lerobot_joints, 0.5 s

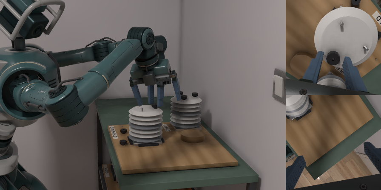R joints 106 74 -76 109 -77 93 154, 435 -325 241, 33 22 -92, 87 -46 20, 110. L joints 100 -8 -82 56 94 -101 -89, 491 -93 164, 0 0 -100, -44 90 0, 37. Torso joints 323. Base. Camera 77 -1545 582, 24 94 -25, 97 -24 0
{"right_j1.pos": 106.5, "right_j2.pos": 74.3, "right_j3.pos": -75.7, "right_j4.pos": 108.6, "right_j5.pos": -76.5, "right_j6.pos": 93.4, "right_j7.pos": 153.7, "right_grip.pos": 100, "left_j1.pos": 99.8, "left_j2.pos": -8.0, "left_j3.pos": -81.8, "left_j4.pos": 56.1, "left_j5.pos": 94.3, "left_j6.pos": -101.0, "left_j7.pos": -88.8, "left_grip.pos": 34, "t1.pos": 323.2, "forward.pos": 0.0, "left.pos": 0.0, "turn_left.pos": 0.0}

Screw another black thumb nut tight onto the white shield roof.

{"right_j1.pos": 106.4, "right_j2.pos": 74.4, "right_j3.pos": -75.7, "right_j4.pos": 108.7, "right_j5.pos": -76.5, "right_j6.pos": 93.3, "right_j7.pos": 153.7, "right_grip.pos": 100, "left_j1.pos": 100.5, "left_j2.pos": -1.1, "left_j3.pos": -79.9, "left_j4.pos": 66.1, "left_j5.pos": 98.3, "left_j6.pos": -100.6, "left_j7.pos": -42.3, "left_grip.pos": 34, "t1.pos": 323.3, "forward.pos": 0.0, "left.pos": 0.1, "turn_left.pos": 0.0}
